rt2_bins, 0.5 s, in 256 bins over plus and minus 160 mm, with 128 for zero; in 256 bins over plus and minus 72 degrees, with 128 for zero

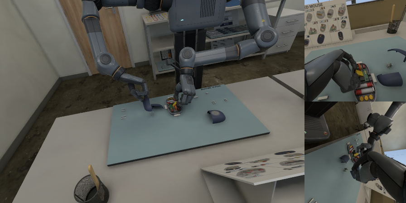R 477 -305 847, 51 15 -85, -30 95 -2, 0, tips 19 54 118, 25 65 125, 6 44 75, -13 40 67. L 456 -139 794, 13 -44 -89, -93 -36 4, 3, tips 17 -31 108, 25 -56 109, 6 -44 74, -13 -40 66. Base. Camera 992 -180 1259, -77 -11 -63, -3 99 -14

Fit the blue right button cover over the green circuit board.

0 128 128 128 128 128 128 255 128 128 128 128 128 128 128 128 128 128 128 128 128 126 142 138 130 128 255 128 126 127 127 131 127 128 128 125 128 128 125 128 128 128
